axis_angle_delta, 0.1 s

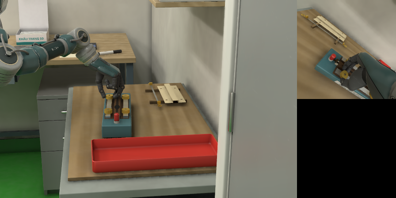R 459 -147 82, 1 1 -100, 100 -3 1, 23, tips 15 27 125, 24 65 125, 6 65 126, -10 40 66, -21 39 59. Base. Camera 415 -1785 623, 10 94 -32, 99 -11 0

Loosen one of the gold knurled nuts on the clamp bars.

position: 0.0 -0.1 0.0; rotation: -0.01 0.01 -1.00 29.0; gripper: 0.5; thumb: 0.0 0.3 0.0; index: 0.0 -0.5 0.0; middle: 0.0 -0.6 0.0; ring: 0.0 -0.1 -0.1; little: 0.0 0.0 0.0
base: 0.0 0.0 0.0
